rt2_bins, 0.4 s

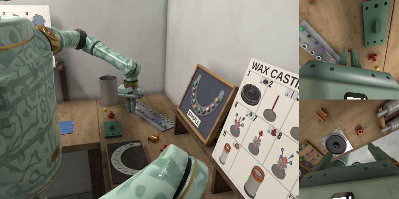R 456 -341 962, 0 0 -100, -8 -100 0, 110. L 347 447 894, -1 0 -100, -98 22 1, 11. Base. Camera 417 -593 1394, 2 92 -39, 100 -1 1

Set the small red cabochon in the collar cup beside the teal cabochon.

0 128 128 128 128 128 128 0 126 50 128 128 128 116 234 128 128 128
